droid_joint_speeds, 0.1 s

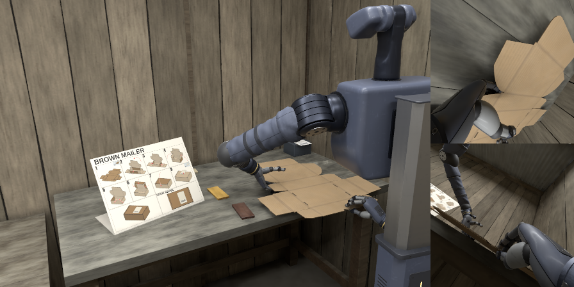R joints -30 12 -20 81 -5 61 4, 314 -89 804, 85 44 -29, 25 14 96, 0, tips 15 40 124, 20 54 125, 4 53 125, -12 51 122, -27 50 109. L joints 52 38 -76 66 121 -54 73, 552 107 866, -17 -98 -9, -25 -4 97, 75, tips 15 -2 124, 22 -92 125, 4 -92 125, -12 -92 122, -28 -93 108. Torso joints 768. Base. Camera -893 744 1522, 93 -22 -30, -24 -97 -4

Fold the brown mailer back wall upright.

[0.00, 0.00, 0.00, 0.00, 0.00, 0.00, 0.00, 1.00, 0.000, -0.116, 0.050, 0.000, 0.070, 0.030, -0.001, 0.025, 0.010, -0.001, 0.025, 0.010, 0.000, 0.000, 0.000, 0.00, 0.00, 0.00, 0.01, 0.00, 0.01, 0.01, 0.22, 0.000, 0.000, 0.000, 0.000, 0.000, 0.000, 0.000, 0.000, 0.000, 0.000, 0.000, 0.000, 0.000, 0.000, 0.000, 0.000, 0.000, 0.000, 0.00]
